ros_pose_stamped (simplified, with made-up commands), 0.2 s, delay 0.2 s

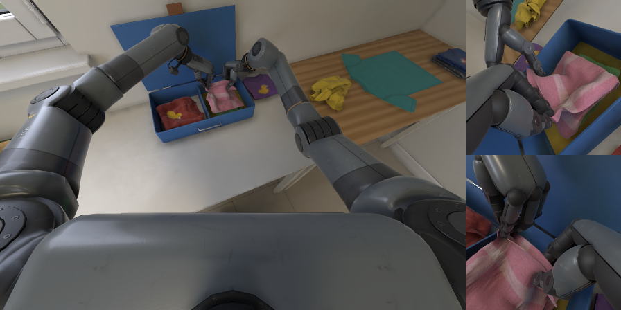R 714 24 96, -11 30 -95, 82 57 8, 0, tips 17 39 123, 24 52 125, 6 51 124, -13 48 121. L 702 117 107, 13 4 -99, -22 97 1, 0, tips 15 -43 123, 24 -53 126, 6 -47 124, -13 -47 121. Base. Head 0 63. Camera 113 0 577, 45 0 -89, 0 -100 0
right_pose: {position: {x: 0.7136, y: 0.0244, z: 0.0956}, orientation: {x: -0.450, y: -0.879, z: -0.108, w: 0.117}}
right_gripper: {position: 0.0000}
right_thumb: {thumb_x: 0.0167, thumb_y: 0.0392, thumb_z: 0.1226}
right_index: {index_x: 0.0239, index_y: 0.0523, index_z: 0.1253}
right_middle: {middle_x: 0.0056, middle_y: 0.0511, middle_z: 0.1245}
right_ring: {ring_x: -0.0126, ring_y: 0.0476, ring_z: 0.1214}
left_pose: {position: {x: 0.7016, y: 0.1170, z: 0.1065}, orientation: {x: -0.111, y: 0.991, z: 0.014, w: 0.067}}
left_gripper: {position: 0.0000}
left_thumb: {thumb_x: 0.0155, thumb_y: -0.0432, thumb_z: 0.1231}
left_index: {index_x: 0.0240, index_y: -0.0533, index_z: 0.1258}
left_middle: {middle_x: 0.0056, middle_y: -0.0470, middle_z: 0.1243}
left_ring: {ring_x: -0.0126, ring_y: -0.0472, ring_z: 0.1212}
base: {forward: 0.0000, left: 0.0000, turn_left: 0.000}
head: {pan: -0.002, tilt: 1.099}

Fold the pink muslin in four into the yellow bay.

right_pose: {position: {x: 0.7174, y: 0.0228, z: 0.0903}, orientation: {x: -0.450, y: -0.879, z: -0.109, w: 0.116}}
right_thumb: {thumb_x: 0.0206, thumb_y: 0.0670, thumb_z: 0.1095}
right_index: {index_x: 0.0219, index_y: 0.0329, index_z: 0.1159}
right_middle: {middle_x: 0.0056, middle_y: 0.0410, middle_z: 0.1193}
right_ring: {ring_x: -0.0128, ring_y: 0.0475, ring_z: 0.1214}
left_pose: {position: {x: 0.7043, y: 0.1214, z: 0.0989}, orientation: {x: -0.115, y: 0.991, z: 0.015, w: 0.063}}
left_thumb: {thumb_x: 0.0213, thumb_y: -0.0714, thumb_z: 0.1086}
left_index: {index_x: 0.0218, index_y: -0.0304, index_z: 0.1152}
left_middle: {middle_x: 0.0056, middle_y: -0.0380, middle_z: 0.1191}
left_ring: {ring_x: -0.0127, ring_y: -0.0479, ring_z: 0.1212}
